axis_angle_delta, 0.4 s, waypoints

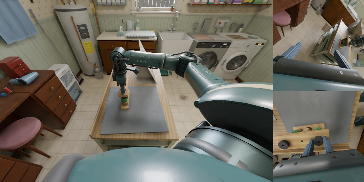R 505 -205 171, 0 0 -100, -90 43 0, 31. L 355 413 347, 65 -41 -64, -23 -91 35, 110. Base. Head -32 44. Camera 98 -44 572, 61 -38 -70, -54 -84 0

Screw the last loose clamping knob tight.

right position: 0.0 0.0 0.1; rotation: -0.46 -0.76 0.46 0.2; gripper: 4.6
left position: 0.0 0.0 0.1
base: 0.0 0.0 0.0
head: 0.1 0.0
